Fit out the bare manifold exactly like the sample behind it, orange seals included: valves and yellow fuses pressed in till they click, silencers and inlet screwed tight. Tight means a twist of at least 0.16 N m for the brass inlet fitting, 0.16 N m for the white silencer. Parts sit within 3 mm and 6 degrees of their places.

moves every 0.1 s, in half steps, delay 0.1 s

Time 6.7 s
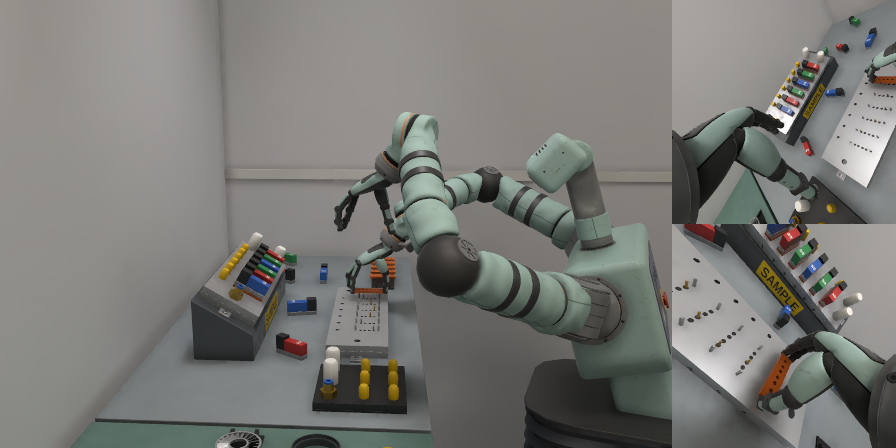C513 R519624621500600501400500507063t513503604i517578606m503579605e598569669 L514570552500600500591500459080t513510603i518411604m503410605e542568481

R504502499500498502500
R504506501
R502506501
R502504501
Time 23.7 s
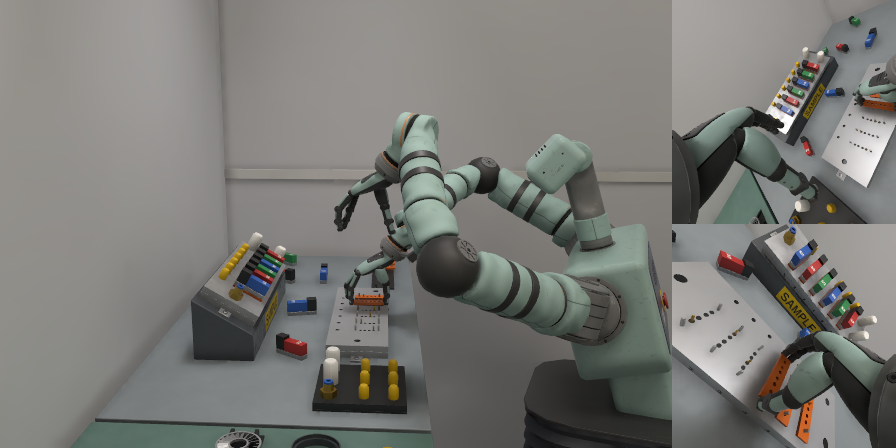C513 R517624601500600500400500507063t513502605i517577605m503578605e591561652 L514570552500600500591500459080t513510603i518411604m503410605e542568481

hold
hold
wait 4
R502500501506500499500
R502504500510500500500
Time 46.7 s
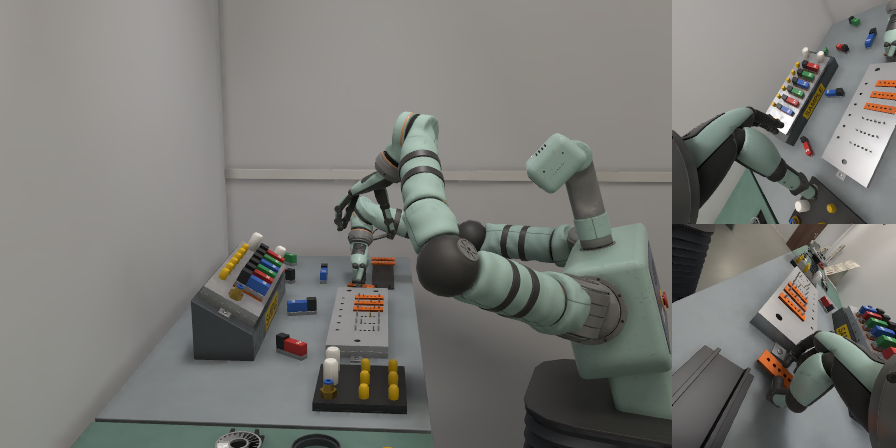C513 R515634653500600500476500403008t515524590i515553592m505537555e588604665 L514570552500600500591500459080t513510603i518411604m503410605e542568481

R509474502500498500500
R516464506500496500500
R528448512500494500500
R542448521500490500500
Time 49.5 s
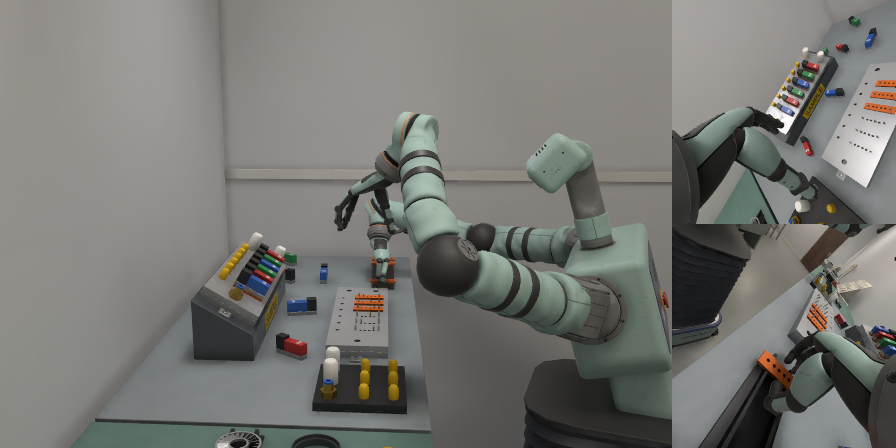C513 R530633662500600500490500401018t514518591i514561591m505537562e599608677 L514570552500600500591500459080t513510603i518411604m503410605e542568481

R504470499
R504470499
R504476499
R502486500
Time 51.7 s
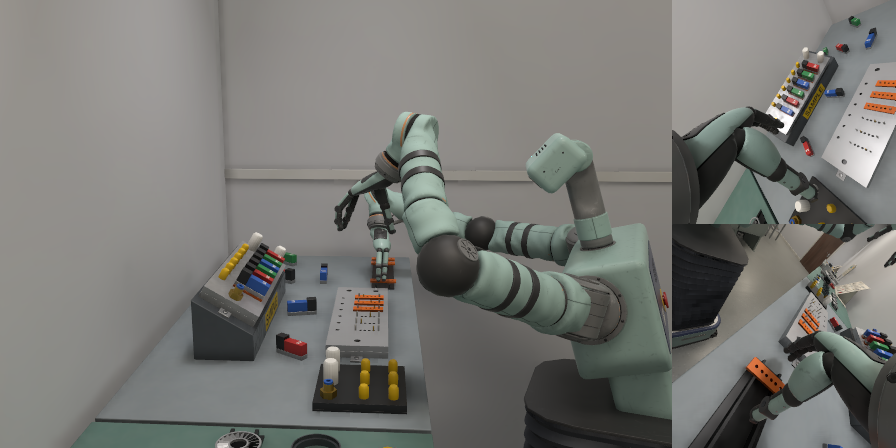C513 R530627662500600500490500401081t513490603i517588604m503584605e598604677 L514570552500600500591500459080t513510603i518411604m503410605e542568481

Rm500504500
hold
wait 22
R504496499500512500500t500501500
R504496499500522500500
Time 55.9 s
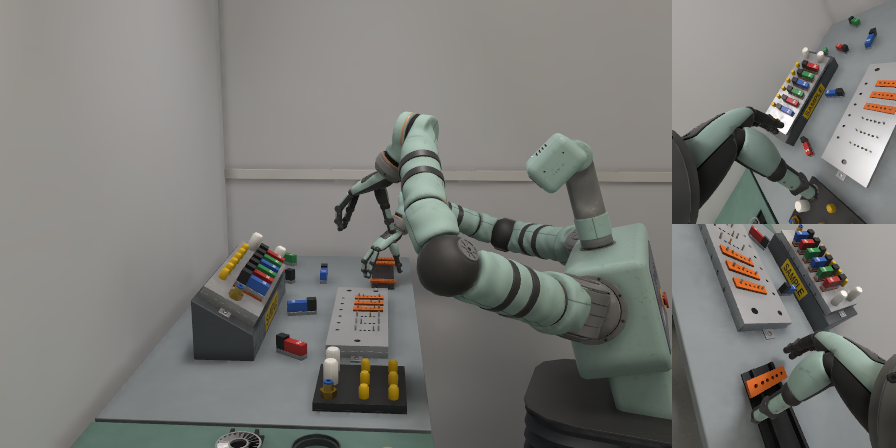C513 R530626662500600499407500464081t513492604i517586605m503587605e618607690 L514570552500600500591500459080t513510603i518411604m503410605e542568481

R502496500500534502500
R503496497500536500500m500499500
R504496499500536500500
R502496500500536500500
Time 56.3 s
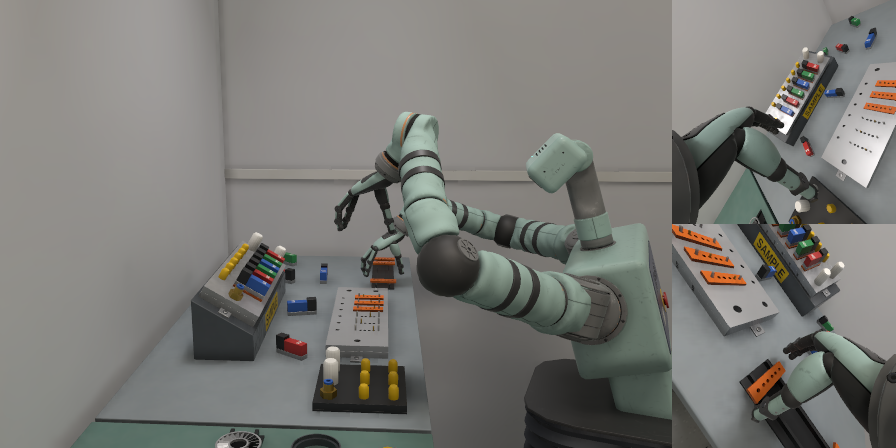C513 R530626662500600499401500487081t513492604i517586605m503586605e619605691 L514570552500600500591500459080t513510603i518411604m503410605e542568481

R502496500500530500500
R504496499502520500500
R502498500500510500500
hold
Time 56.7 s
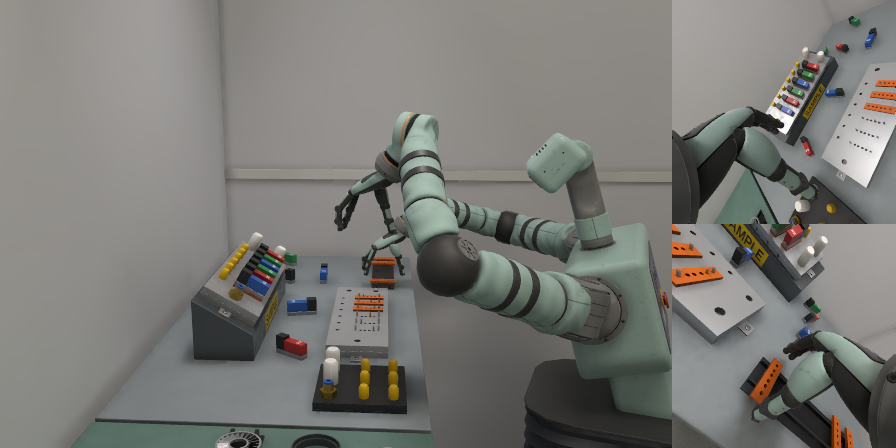C513 R530626662500600500400500509081t513492604i517586605m503586605e618603691 L514570552500600500591500459080t513510603i518411604m503410605e542568481

R502496500500500500500
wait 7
R501498498
hold
hold
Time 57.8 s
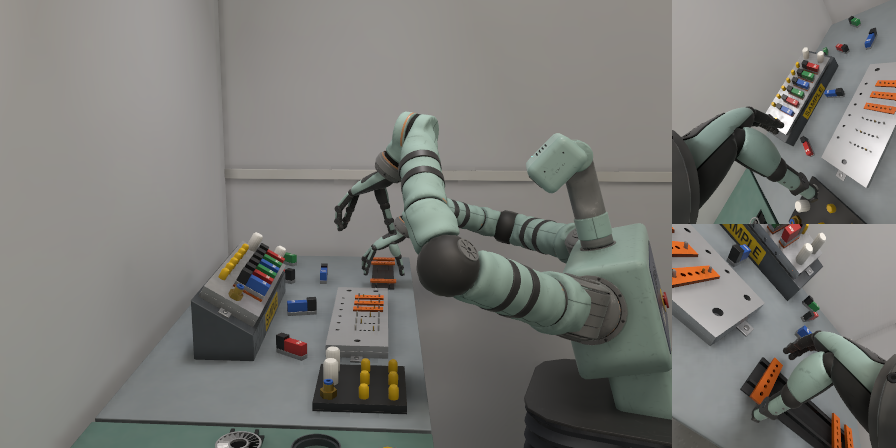C513 R530626662500600500401500510081t513492604i517586605m503586605e618603691 L514570552500600500591500459080t513510603i518411604m503410605e542568481

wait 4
R502508500
R502518500t500505501i500496501m500498500
R502520501t500507501i500494501m500495500
R502518501i500494500
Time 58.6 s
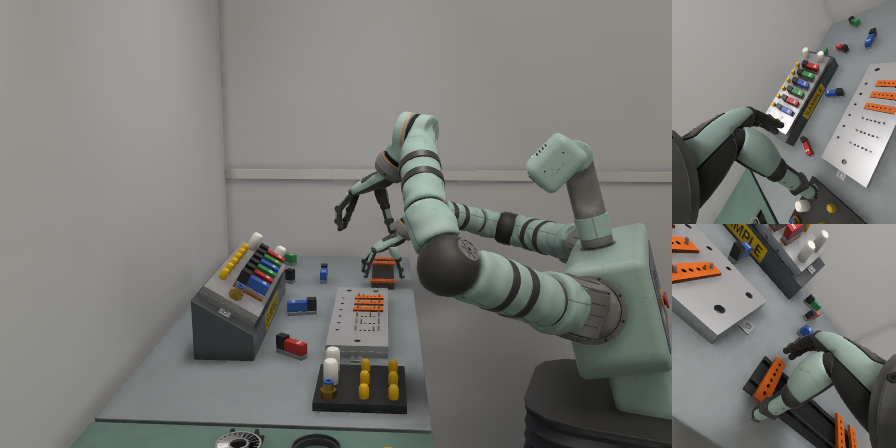C513 R530629662500600500401500510080t513493604i517585605m503585605e618604691 L514570552500600500591500459080t513510603i518411604m503410605e542568481

R502510500t500505500m500495500
Rt500503500i500497500m500495500
Rt500503500i500495500m500495500
Rt500499500m500495500
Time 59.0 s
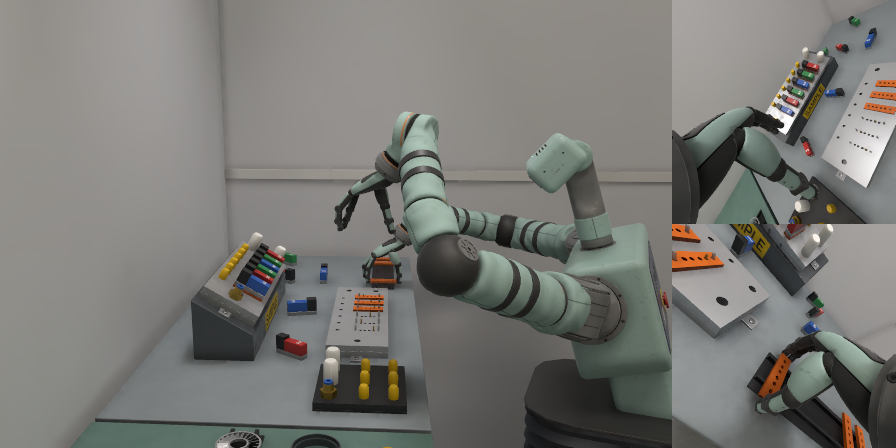C513 R530632662500600500401500510066t513500605i517579605m503579605e619606691 L514570552500600500591500459080t513510603i518411604m503410605e542568481

Rt500503500i500499500m500499500
Rt500512501i500497501m500499500
Rt500519501i500493501m500498500
Rt500518500i500490501m500495500
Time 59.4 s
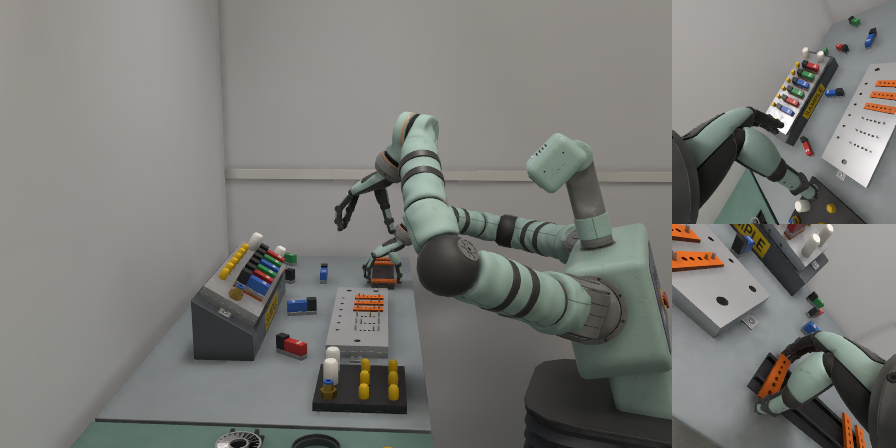C513 R530632662500600500401500510065t513500605i517578605m503578605e619606691 L514570552500600500591500459080t513510603i518411604m503410605e542568481

R502494500m500493500
R501484498
R501474494t501515500
R498464474500498502500i500489500
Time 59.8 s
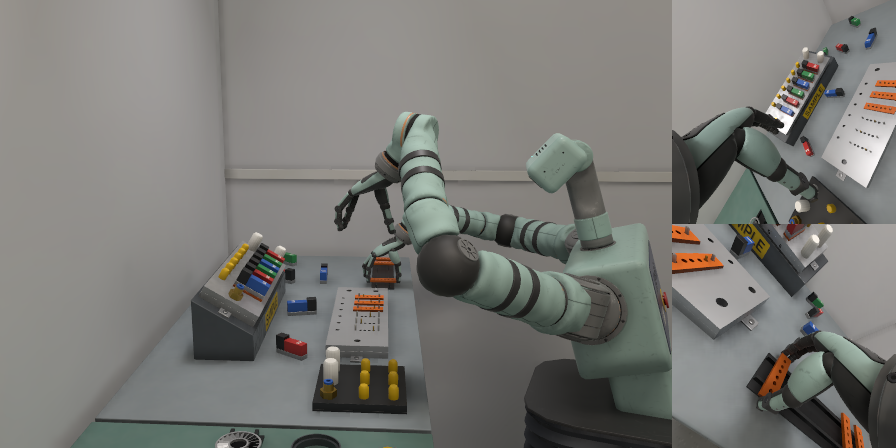C513 R530630662500600500401500510063t513502605i518578606m503578605e619605691 L514570552500600500591500459080t513510603i518411604m503410605e542568481

R494460450
R488462425
R484466407
R482474397
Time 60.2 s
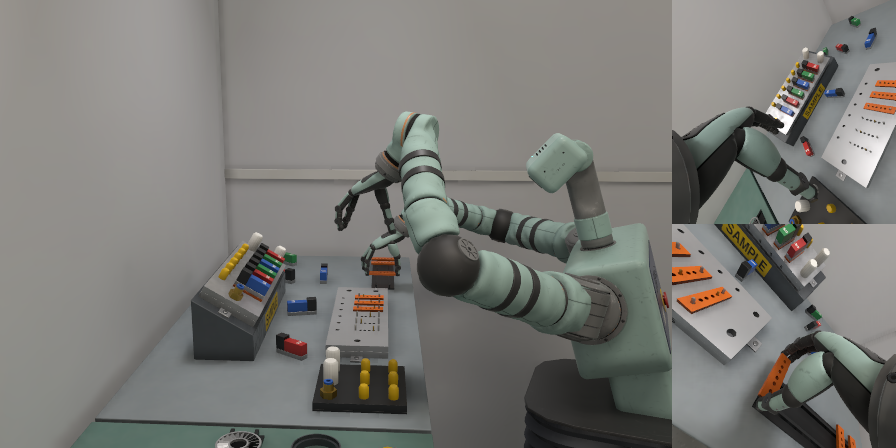C513 R528622649500600500400500509063t513502605i518577606m503578606e609599686 L514570552500600500591500459080t513510603i518411604m503410605e542568481

R483484393500498500500
R483490393
R483494393
R483496393
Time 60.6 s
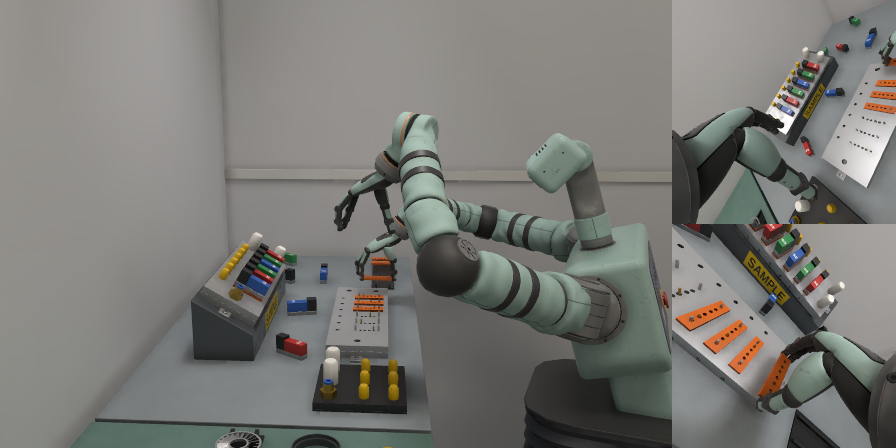C513 R524620629500600500400500509063t513502605i518577605m503578606e599596677 L514570552500600500591500459080t513510603i518411604m503410605e542568481

R483498393498498500500
R484502399
R486504409
R488508425500498502500
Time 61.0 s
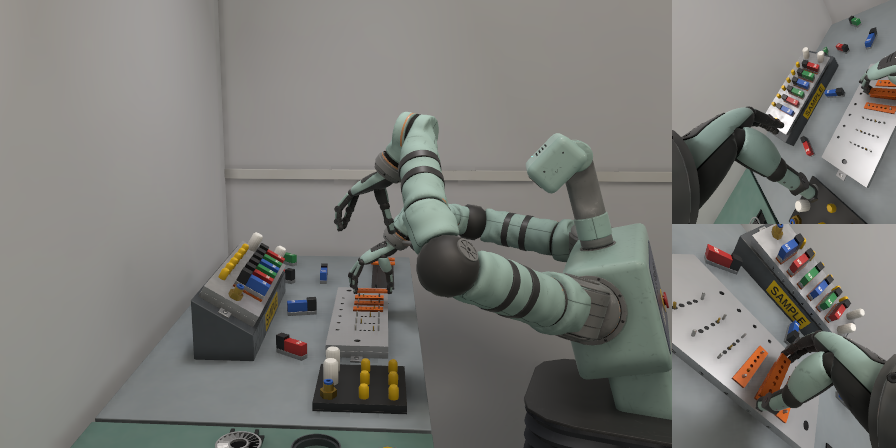C513 R520620605500600500400501508063t513502605i518577605m503578606e586593663 L514570552500600500591500459080t513510603i518411604m503410605e542568481

R492512442
R498512464
R499508480
R502504491
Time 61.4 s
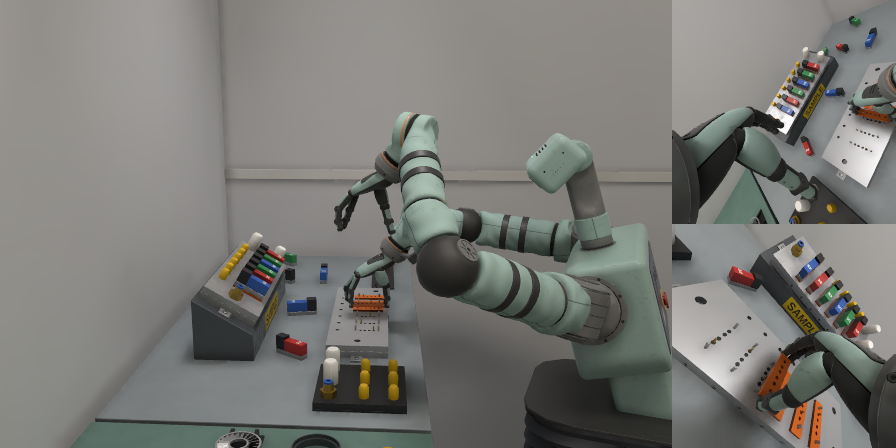C513 R517623592500600501400500507063t513502605i518577605m503578606e581593652 L514570552500600500591500459080t513510603i518411604m503410605e542568481

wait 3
R502496501
hold
R503496503
hold
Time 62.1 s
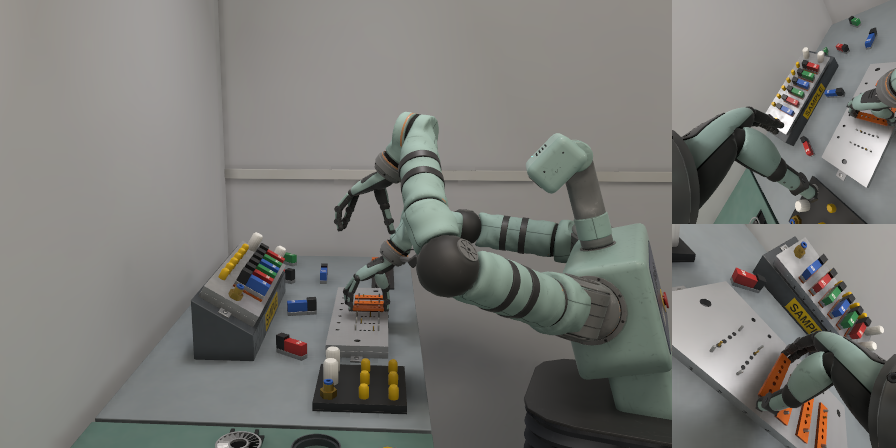C513 R517624591500600500400500507063t513502605i518577605m503578606e580593651 L514570552500600500591500459080t513510603i518411604m503410605e542568481

hold
R502496501
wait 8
R502502500502500500500
R502506500506500499500
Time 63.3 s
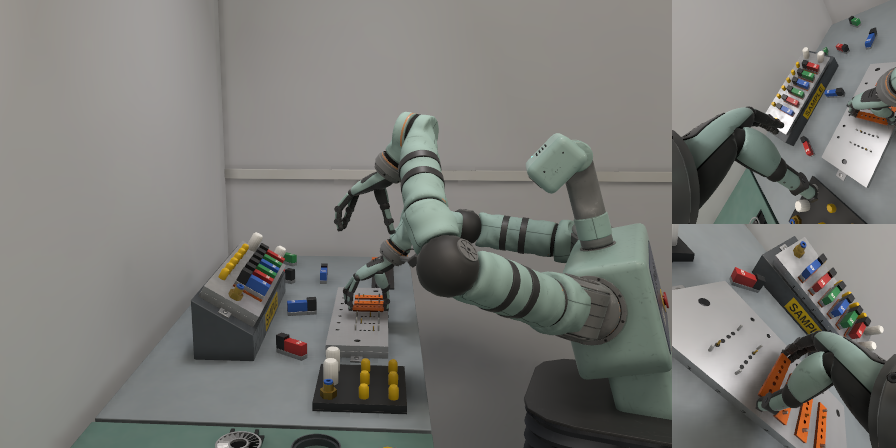C513 R517624591500600501400500507063t513502605i518577605m503578606e580593651 L514570552500600500591500459080t513510603i518411604m503410605e542568481

R502506500
R504506501
hold
hold
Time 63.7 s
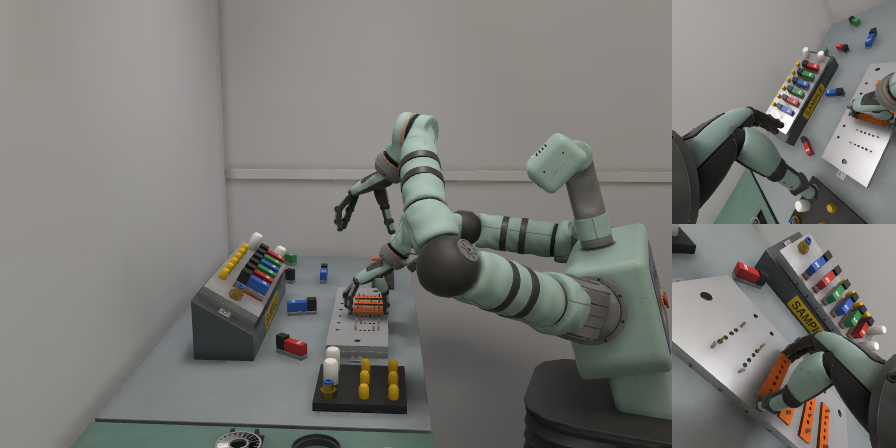C513 R517626591500600503400500507063t513502605i518577605m503578606e580594651 L514570552500600500591500459080t513510603i518411604m503410605e542568481

hold
hold
R502502500
R502508500t501512500i499492500m500496499
Rt500504500i500497500m500499500
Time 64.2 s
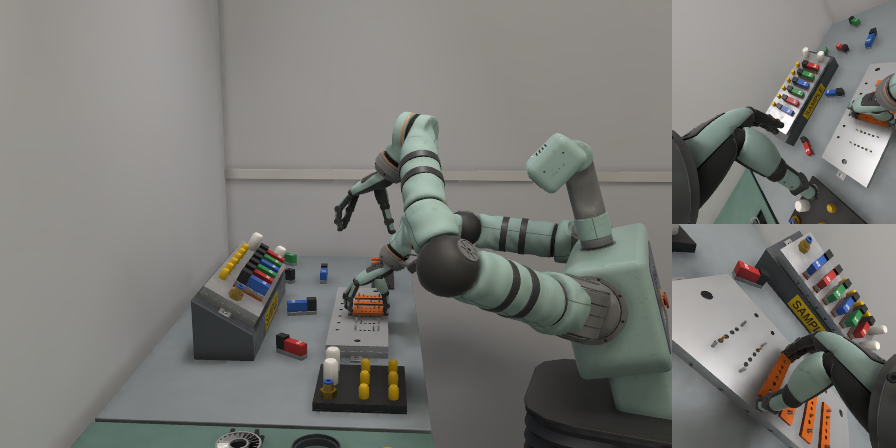C513 R517627591500600503400500507063t513502605i518577605m503578606e580594651 L514570552500600500591500459080t513510603i518411604m503410605e542568481

Rt500499500i500501500m500501500
Rt500499500i500502500
Rt500499500i500502500m500502500
Rt500498500i500502500m500503500
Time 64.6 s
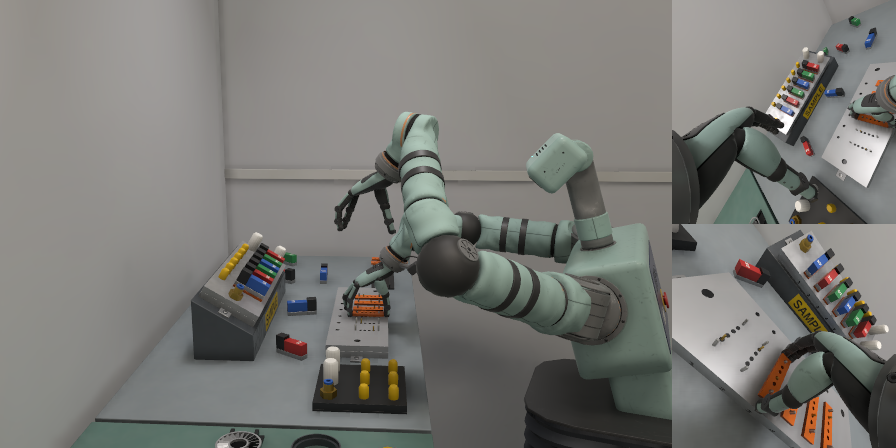C513 R517627591500600503400500507067t513500605i517579605m503579605e580595651 L514570552500600500591500459080t513510603i518411604m503410605e542568481

R503496503t500495500i500506500m500507500
R504488509t500494500m500508500
R507478519t500496500
R510468543m500501500
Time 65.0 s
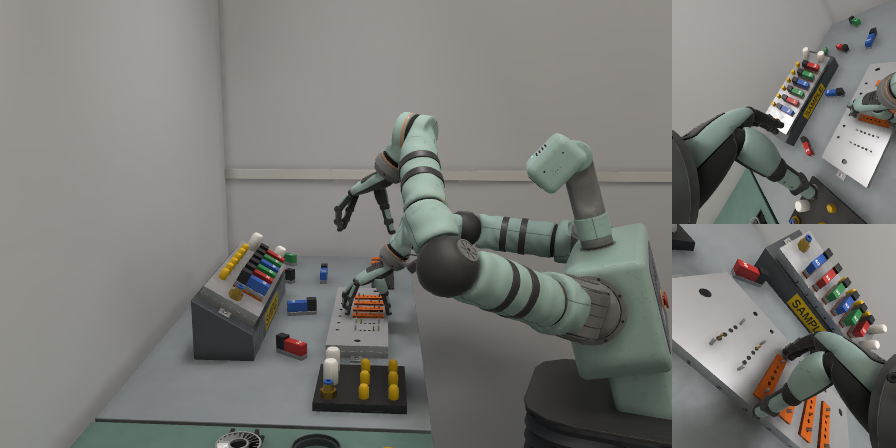C513 R517625593500600503400500507080t513493604i517585605m503587605e581594652 L514570552500600500591500459080t513510603i518411604m503410605e542568481

R512466569
R517472590
R518480603500502498500e543514568
R518488609
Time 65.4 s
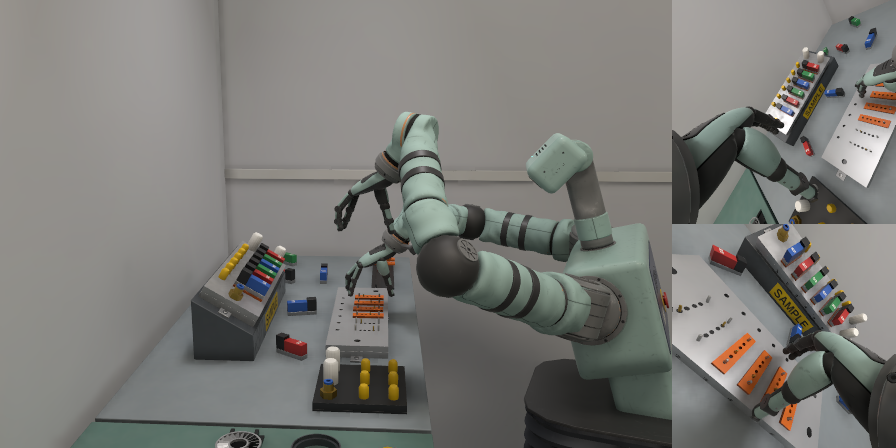C513 R519620608500600502400500507080t513494604i517585605m503586605e586592662 L514570552500600500591500459080t513510603i518411604m503410605e542568481

R518496609500502500500
R520498608
R520496608
R520496608
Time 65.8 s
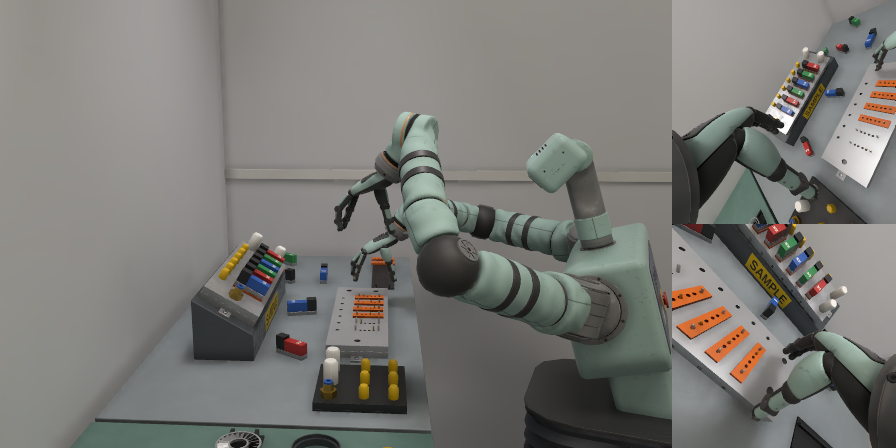C513 R523620632500600502400500508080t513494604i517585605m503586605e598596677 L514570552500600500591500459080t513510603i518411604m503410605e542568481

R517498607498502500500
R517498607
R518498609
R520496608
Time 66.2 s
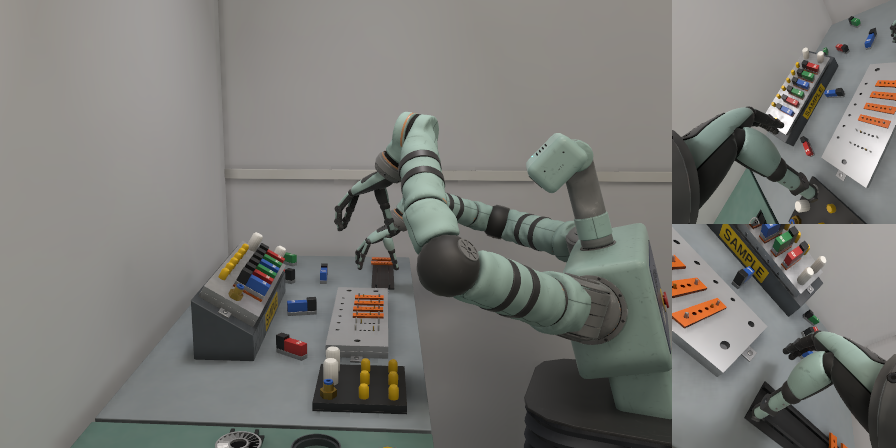C513 R527620659500600501400500509080t513494604i517585605m503586605e614599688 L514570552500600500591500459080t513510603i518411604m503410605e542568481

R519498606500502500500
R517500607
R517500605
R518506601500502500500
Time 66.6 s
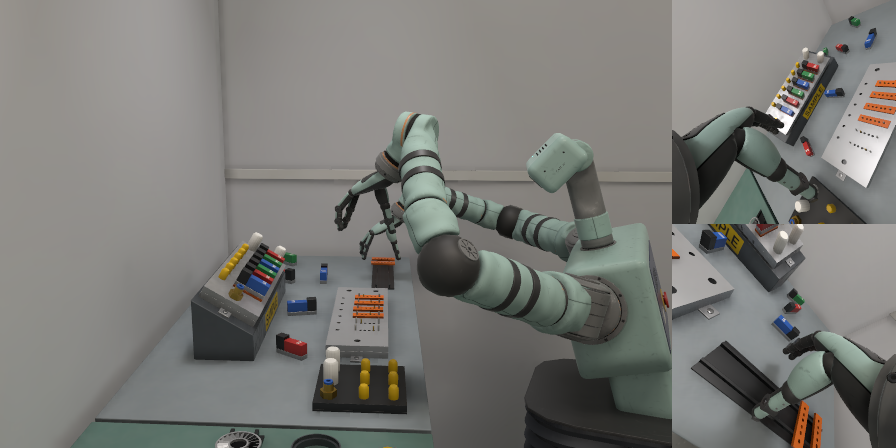C513 R530620683500600500400500509080t513494604i517585605m503586605e622600693 L514570552500600500591500459080t513510603i518411604m503410605e542568481

R517514590
R513518573
R509520555
R506518535
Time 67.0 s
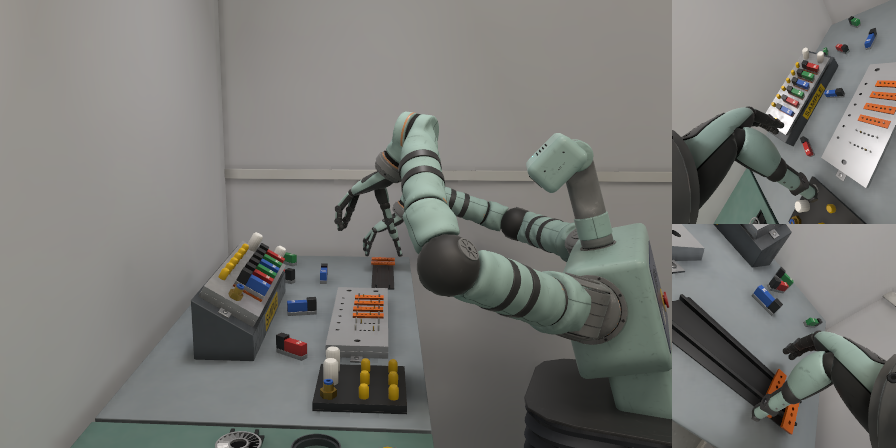C513 R533624700500600500401500510080t513494604i517585605m503586605e626602694 L514570552500600500591500459080t513510603i518411604m503410605e542568481

R505510519
R504504507
hold
hold
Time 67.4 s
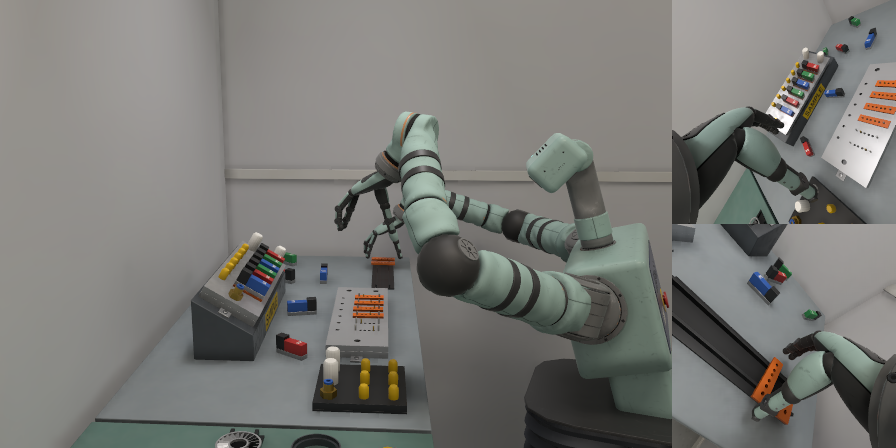C513 R533627703500600500401500510080t513494604i517585605m503586605e626603694 L514570552500600500591500459080t513510603i518411604m503410605e542568481

hold
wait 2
R501496496
hold
hold
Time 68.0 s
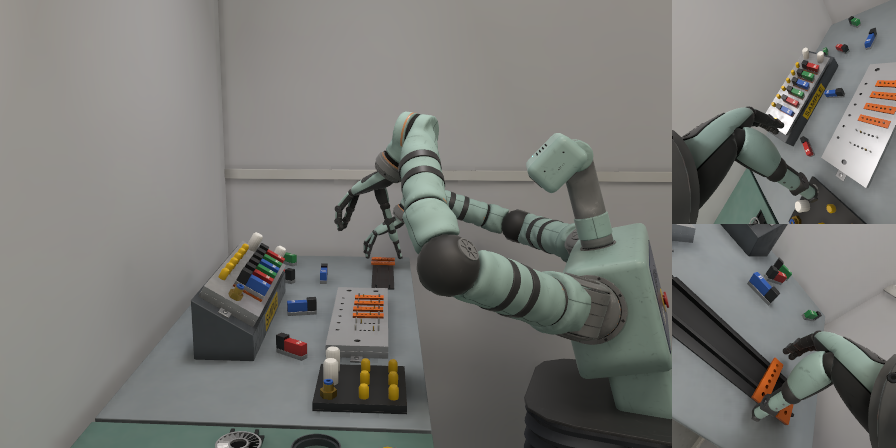C513 R533626703500600500401500510080t513494604i517585605m503586605e626603694 L514570552500600500591500459080t513510603i518411604m503410605e542568481

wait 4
R502508500498496500500
R502518501498494500500t500502500i500497500m500497500
R502520501500496502500t500505500i500495500m500495500
R502516500i500495500m500495500
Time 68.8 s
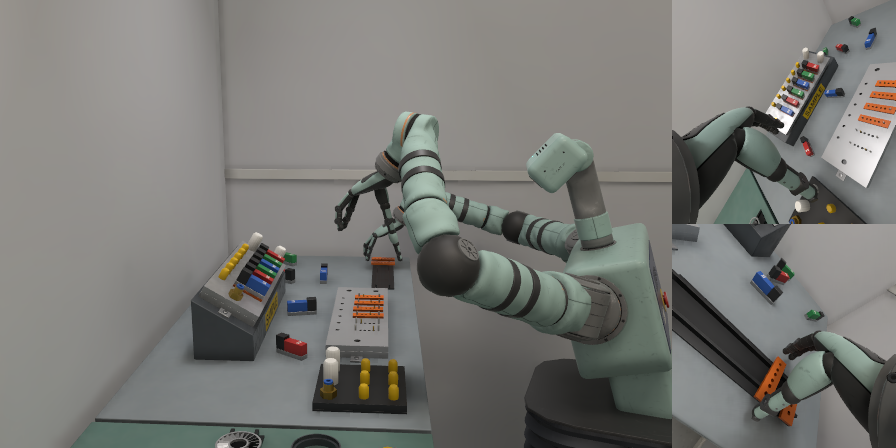C513 R533629703500600499400500508078t513494605i517584605m503585605e627604694 L514570552500600500591500459080t513510603i518411604m503410605e542568481

R501508498t500504500i500496500m500495500
R501500498t500504500i500495500m500495500
Rt500504500i500495500m500495500
Rt500499500i500499500m500495500
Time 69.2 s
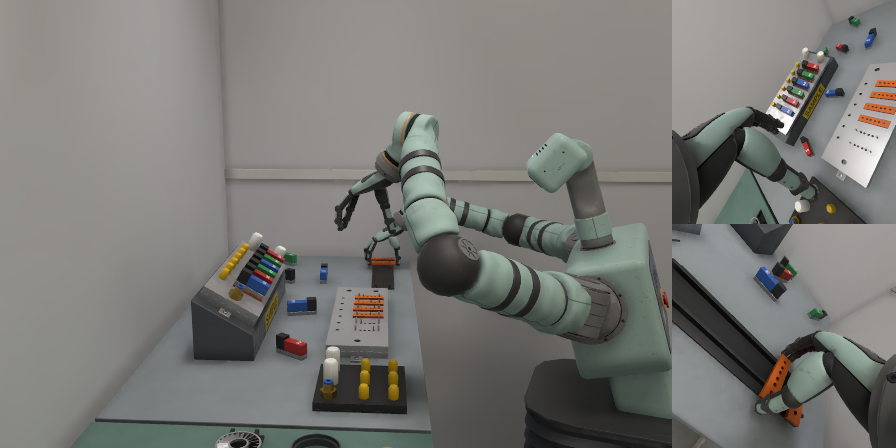C513 R533631703499600500400499507067t513499605i517578605m503579605e627606694 L514570552500600500591500459080t513510603i518411604m503410605e542568481

Rt500503500i500499500m500499500
Rt500510501i500495501m500499500
Rt500518501i500490501m500497500
Rt500518500i500489500m500495499
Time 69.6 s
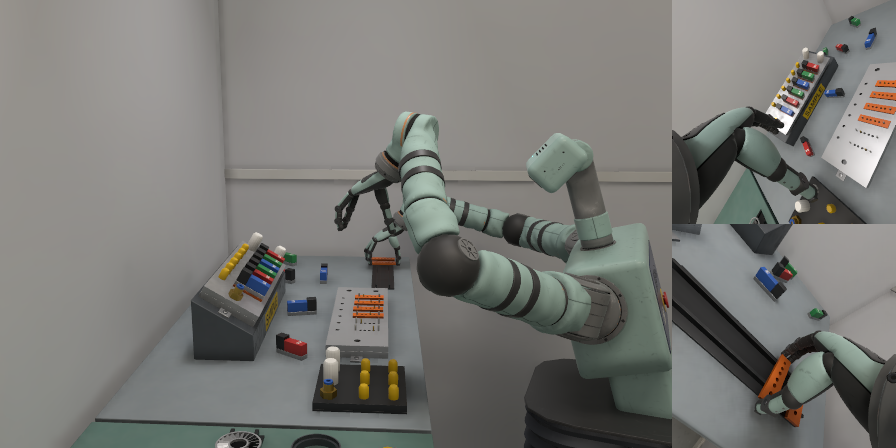C513 R533631703499600500400499507065t513500605i517577606m503578605e627606694 L514570552500600500591500459080t513510603i518411604m503410605e542568481

R502494500m500494500
R501484498i500489500
R503472493
R499464471
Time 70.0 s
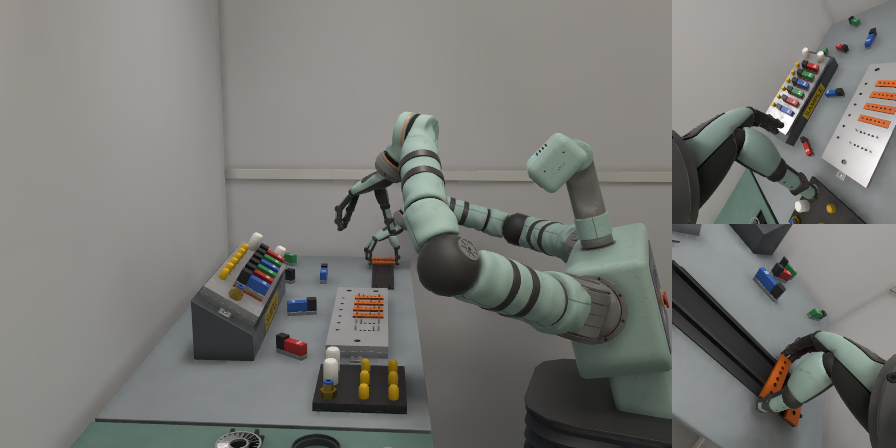C513 R533630703499600500400499507063t513501605i518576605m503577605e627604694 L514570552500600500591500459080t513510603i518411604m503410605e542568481

R495460446
R491460420
R487466402
R487476392
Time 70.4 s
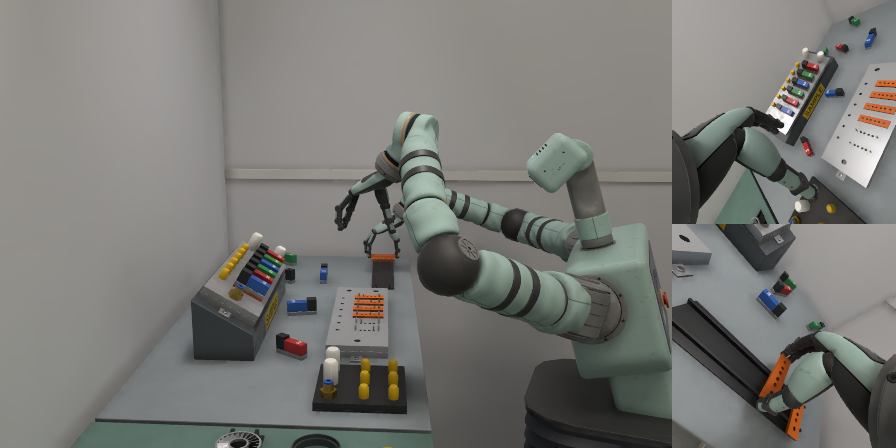C513 R531623692499600500400499507063t513501605i518576605m503577605e625601694 L514570552500600500591500459080t513510603i518411604m503410605e542568481

R486484390
R486492390
R488496390
R488496390t502517500
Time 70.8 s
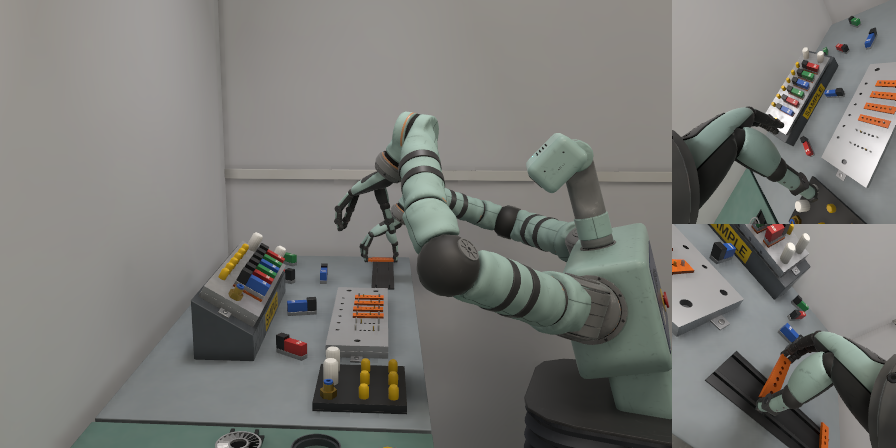C513 R528620666499600500400499508063t513501605i518576605m503577605e616599690 L514570552500600500591500459080t513510603i518411604m503410605e542568481

R486496388
R486496388
R488496390
R488496390
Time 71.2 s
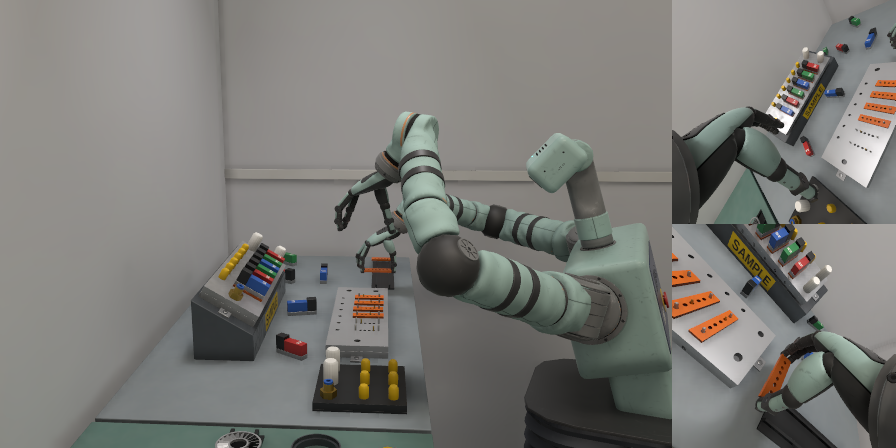C513 R524620641499600500400499508063t514501605i518576605m503577605e603596682 L514570552500600500591500459080t513510603i518411604m503410605e542568481

R488496390
R488496390e438496439
R486498390
R487498392
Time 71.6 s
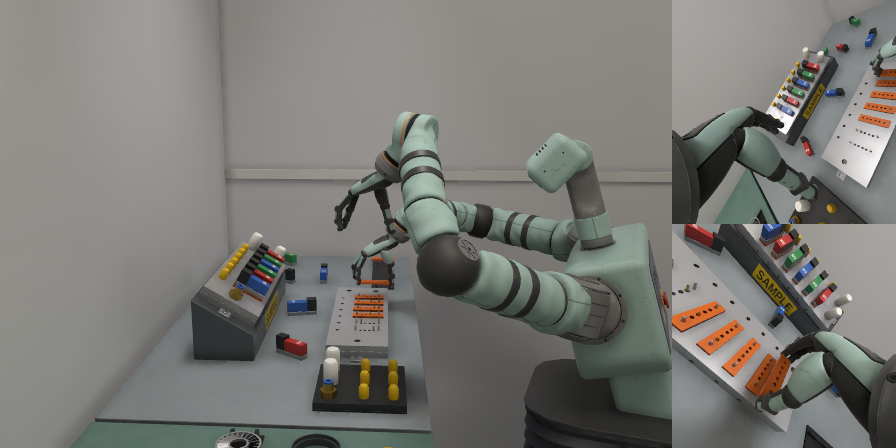C513 R521620617500600500400500508063t514501605i518576605m503577605e590594668 L514570552500600500591500459080t513510603i518411604m503410605e542568481

R489496392500498500500
R490500396
R491506403498500500500
R494510421
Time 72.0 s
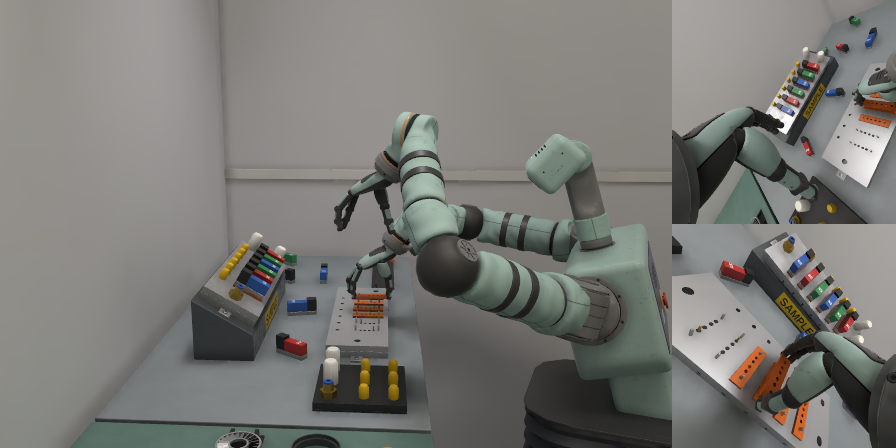C513 R518620596500600501400500507063t514501605i518576605m503577605e582591655 L514570552500600500591500459080t513510603i518411604m503410605e542568481

R494512442
R497512462
R499508480
R502502491t500517500i499489500
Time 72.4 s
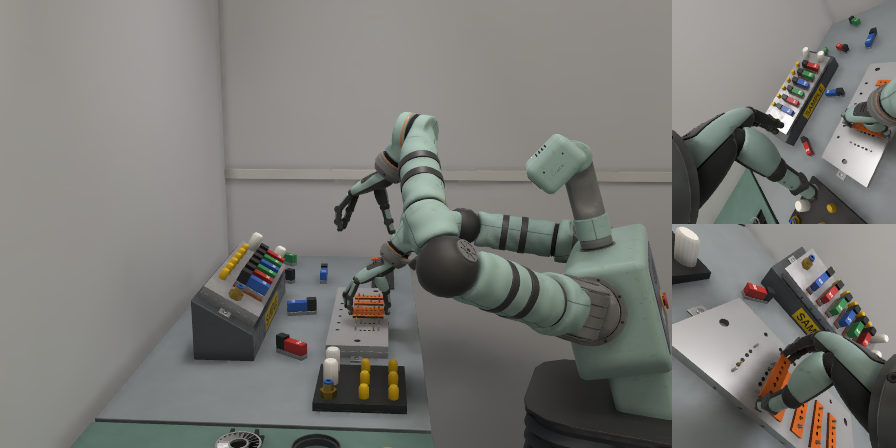C513 R516623582500600500400500507063t514501605i518576605m503577605e578591644 L514570552500600500591500459080t513510603i518411604m503410605e542568481

hold
R504498501
hold
R502496501
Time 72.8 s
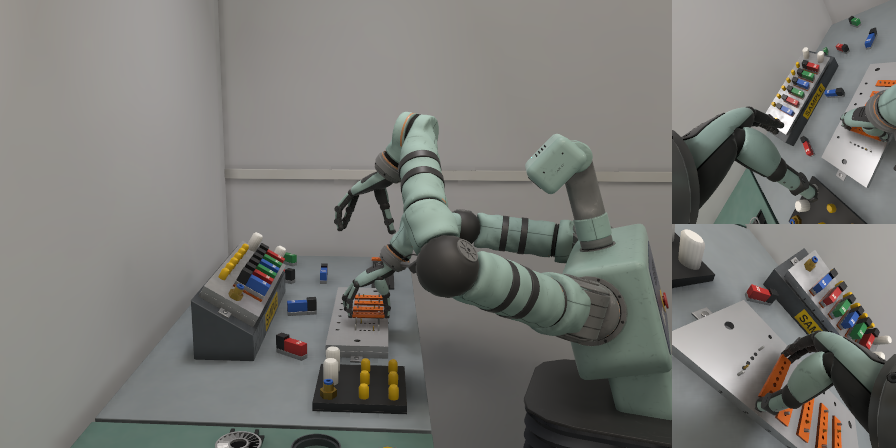C513 R516624580500600500400500507063t513501605i517576605m503577605e577592643 L514570552500600500591500459080t513510603i518411604m503410605e542568481

hold
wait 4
R505496503
Rt499517500m501495499
R503498503
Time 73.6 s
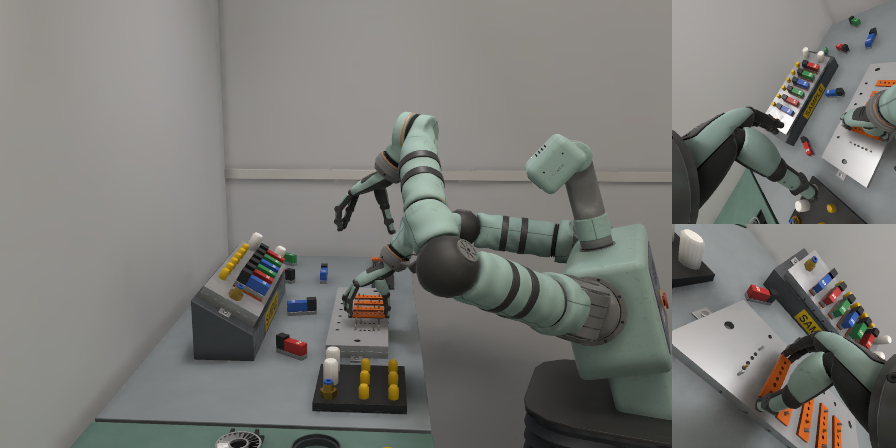C513 R516624581500600500400500507063t513501605i517576605m503577605e578592643 L514570552500600500591500459080t513510603i518411604m503410605e542568481

hold
hold
hold
hold
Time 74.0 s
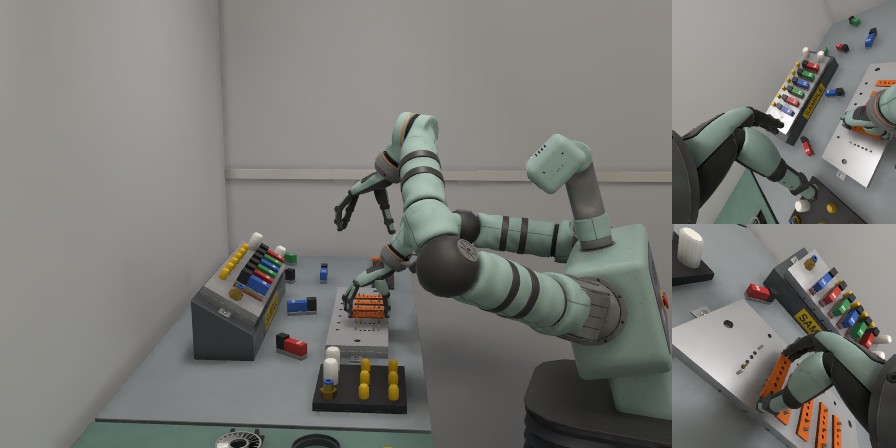C513 R516624581500600500400500507063t512501605i517576605m504577605e578592643 L514570552500600500591500459080t513510603i518411604m503410605e542568481

hold
R502500500502502500500
R500504500502506501500
R500506500502504501500
R502506500
hold
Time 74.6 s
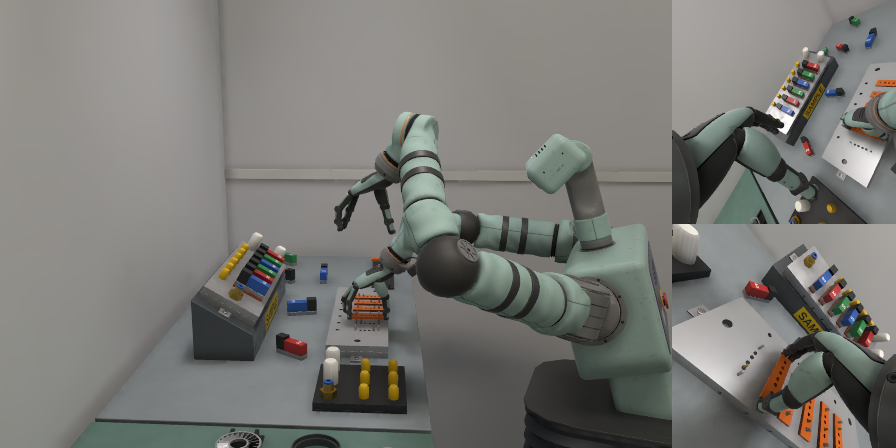C513 R516626581500600502400500509063t512501605i517576605m504577605e577592642 L514570552500600500591500459080t513510603i518411604m503410605e542568481

Rt502516500i500489500m500494500
hold
hold
R502502501 L511494493500504500500
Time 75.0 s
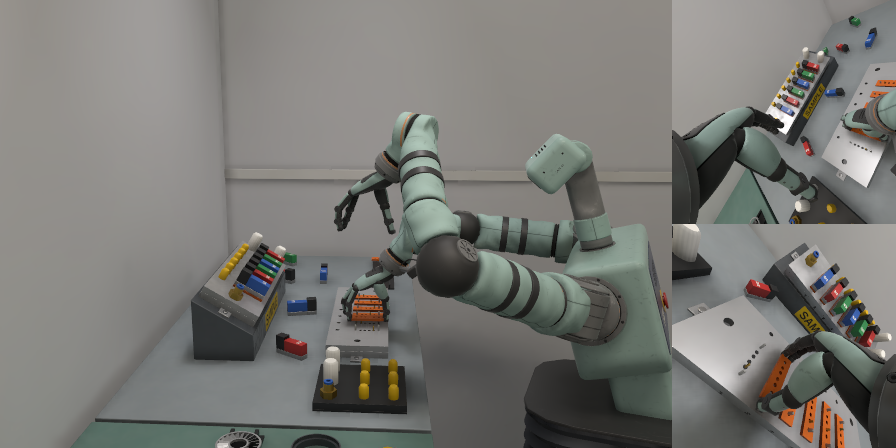C513 R516626581500600502400500509063t513501605i517576605m504577605e577592642 L514570552500600500591500459080t513510603i518411604m503410605e542568481

R502508501t500513500i500492500m500496500 L521492483500510500500
Rt500504500i500497500m500499500 L534486469500518500500
Rt500499500i500501500m500501500 L548482458500526500500
Rt500499500i500501500m500502500 L557480447500530500500
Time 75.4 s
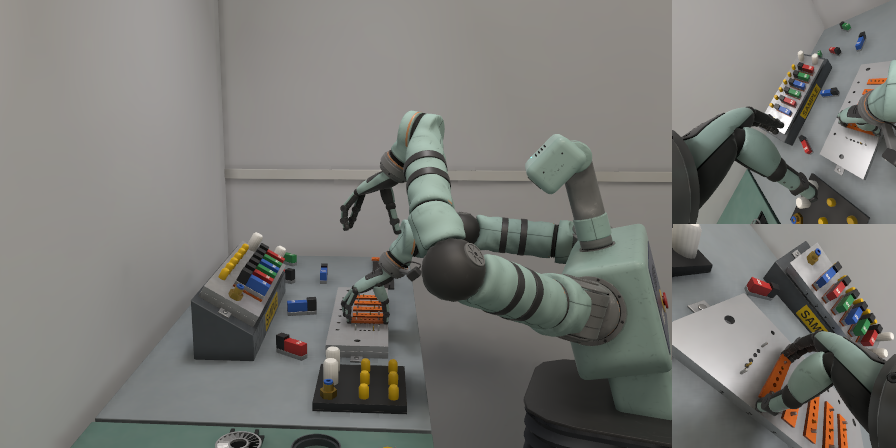C513 R516627581500600502400500509064t513500605i518577605m504577605e577593642 L518569548500600500588500452080t513510603i518411604m503410605e544569477

Rt500499500i500502500m500502500 L560478442500534500500
Rt500498500i500503500m500503500 L560478442500534498500
R502496501t500495500i500507500m500506500 L557478447500532498500
R504488507t500495500m500507500 L547482456500528498500
